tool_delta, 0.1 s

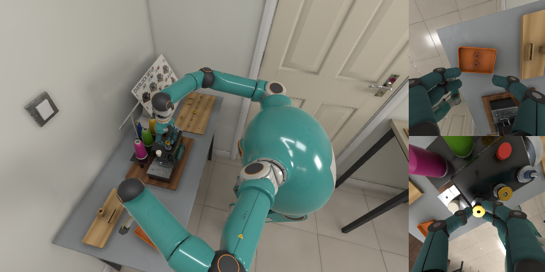R -142 725 597, -1 100 0, 70 1 71, 15, tips 0 -15 145, 12 16 146, -12 17 146. L -176 748 250, -1 100 0, -87 0 50, 50, tips 0 34 131, 12 -33 132, -12 -33 132. Base. Camera 918, 3 75 66, 100 -4 0

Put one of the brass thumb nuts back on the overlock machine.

R500500503500500500485t500514494i500488496m500488496 L500500500500500500499t500500500i500500500m500500499
